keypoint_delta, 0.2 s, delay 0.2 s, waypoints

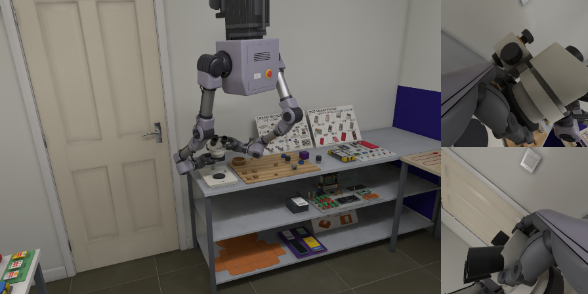R -23 621 1861, -93 -11 -35, -33 -18 93, 73, tips 15 4 124, 25 94 125, 5 90 125, -12 43 56, -28 41 51. L -61 712 1851, 100 1 3, 3 0 -100, 87, tips 15 4 124, 25 -97 125, 5 -99 125, -15 -95 122, -38 -93 108. Base. Camera 1639, -2 33 94, 100 5 0

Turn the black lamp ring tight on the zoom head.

R500500499495497515505502488t503547490i498474499m500477496r500500500l500500500 L523501432506498660410498596t501480501i499511502m500504501r501502500l500501500 B500500500
